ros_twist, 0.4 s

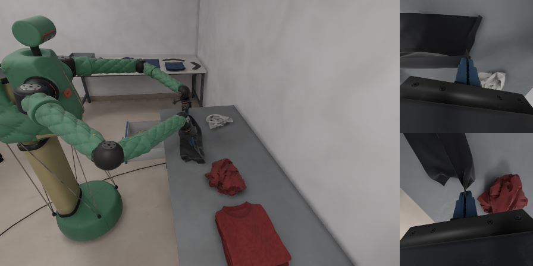R 878 -271 981, 33 2 -94, 93 -19 32, 2. L 904 75 987, 15 -1 -99, 31 95 3, 2. Base. Camera 655 -1284 1814, 21 78 -58, 97 -22 5

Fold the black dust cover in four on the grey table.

right_twist: {linear: {x: 0.041, y: -0.002, z: 0.177}, angular: {x: -0.06, y: 0.29, z: 0.17}}
right_gripper: {position: 0.000}
left_twist: {linear: {x: 0.022, y: -0.006, z: 0.182}, angular: {x: 0.07, y: 0.10, z: -0.39}}
left_gripper: {position: 0.003}
cmd_vel: {linear: {x: 0.000, y: 0.000}, angular: {z: 0.000}}
